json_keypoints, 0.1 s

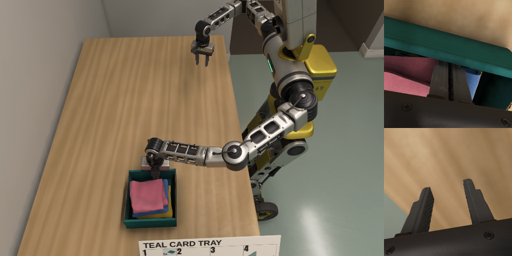R 345 -346 132, -1 0 -100, 93 -36 -1, 40. L 596 279 59, 9 0 -100, -100 3 -9, 3. Base. Camera 484 865 1128, -4 -61 -79, -100 7 0
{"right": {"points": [345.6, -346.2, 252.0, 317.0, -335.1, 132.2, 372.8, -356.8, 131.8]}, "left": {"points": [584.9, 278.9, 178.9, 584.4, 279.7, 58.4, 606.8, 279.1, 60.4]}, "base": [0.0, 0.0, 0.000]}

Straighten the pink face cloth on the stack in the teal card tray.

{"right": {"points": [345.5, -345.9, 252.2, 316.9, -334.9, 132.3, 372.8, -356.7, 132.0]}, "left": {"points": [576.2, 280.0, 179.9, 576.8, 280.6, 59.5, 596.7, 280.1, 61.2]}}
